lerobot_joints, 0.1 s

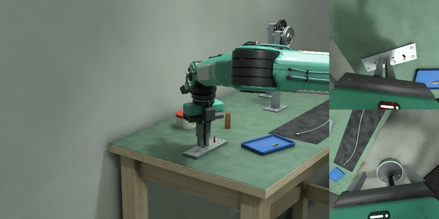R joints 116 12 -91 80 -66 98 -111, 577 24 311, 0 0 -100, 0 -100 0, 110. L joints 1 97 -16 87 97 -76 -168, 446 700 29, -1 0 -100, 29 -96 -1, 8. Torso joints 580. Camera -1054 969 599, 95 -10 -29, -11 -99 -1
{"right_j1.pos": 115.6, "right_j2.pos": 11.9, "right_j3.pos": -91.3, "right_j4.pos": 79.7, "right_j5.pos": -66.0, "right_j6.pos": 98.2, "right_j7.pos": -110.8, "right_grip.pos": 100, "left_j1.pos": 1.0, "left_j2.pos": 96.5, "left_j3.pos": -15.8, "left_j4.pos": 87.3, "left_j5.pos": 97.1, "left_j6.pos": -76.0, "left_j7.pos": -167.9, "left_grip.pos": 8, "t1.pos": 579.7}

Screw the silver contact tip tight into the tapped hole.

{"right_j1.pos": 115.6, "right_j2.pos": 11.9, "right_j3.pos": -91.3, "right_j4.pos": 79.7, "right_j5.pos": -66.0, "right_j6.pos": 98.2, "right_j7.pos": -110.8, "right_grip.pos": 100, "left_j1.pos": 1.0, "left_j2.pos": 96.5, "left_j3.pos": -15.8, "left_j4.pos": 87.2, "left_j5.pos": 97.2, "left_j6.pos": -76.1, "left_j7.pos": -167.9, "left_grip.pos": 13, "t1.pos": 579.7}
